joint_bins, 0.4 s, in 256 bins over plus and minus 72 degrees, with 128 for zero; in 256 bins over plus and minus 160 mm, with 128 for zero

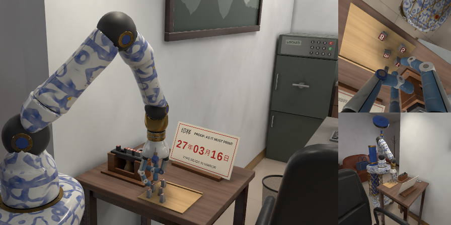R joints 55 36 35 118 -35 36 -81, 424 -174 50, 1 0 -100, 7 100 0, 36, tips 0 29 102, 21 12 147, -21 13 147. Torso joints 531. Base. Camera -551 -672 608, 87 41 -28, 43 -90 3

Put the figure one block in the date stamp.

128 132 127 128 123 126 132 65 128 128 128 128 128 128 128 128 128 129 128 128 128
